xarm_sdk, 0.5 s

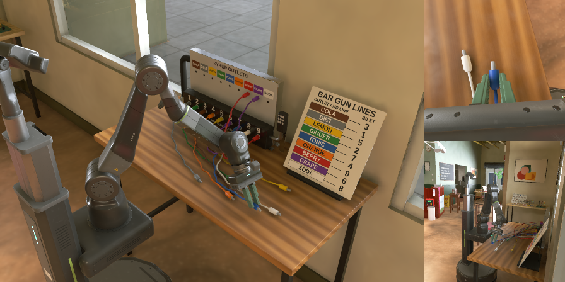R 388 -419 52, -7 -49 -87, -99 13 0, 16. Base. Camera -513 -1095 1061, 59 58 -56, 70 -72 0
arm.set_servo_cartesian([387.8, -419.0, 51.6, 179.8, -29.8, -97.2])
arm.set_gripper_position(127)
base.move(0.0, 0.0, 0.0)

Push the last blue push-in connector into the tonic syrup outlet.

arm.set_servo_cartesian([433.4, -343.3, 130.4, 179.8, -30.0, -80.2])
arm.set_gripper_position(3)
base.move(0.1, 0.0, 0.0)
